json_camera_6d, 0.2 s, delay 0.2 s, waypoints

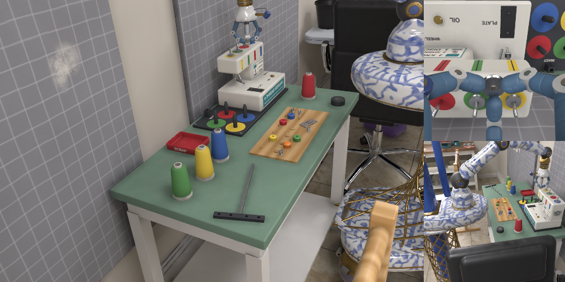R 140 -388 1581, 10 87 49, -87 31 -38, 19, tips 0 -20 132, 15 8 132, -15 8 132. Base. Camera 1470, -10 -86 -50
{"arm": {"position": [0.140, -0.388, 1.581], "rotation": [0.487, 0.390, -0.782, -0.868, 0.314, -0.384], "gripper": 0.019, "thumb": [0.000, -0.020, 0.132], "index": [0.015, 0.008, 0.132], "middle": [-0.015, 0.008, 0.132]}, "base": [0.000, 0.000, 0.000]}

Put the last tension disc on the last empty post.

{"arm": {"position": [0.135, -0.426, 1.620], "rotation": [0.486, 0.391, -0.782, -0.867, 0.327, -0.376], "gripper": 0.005, "thumb": [0.000, -0.018, 0.131], "index": [0.012, 0.005, 0.130], "middle": [-0.012, 0.007, 0.130]}, "base": [0.000, 0.000, 0.000]}
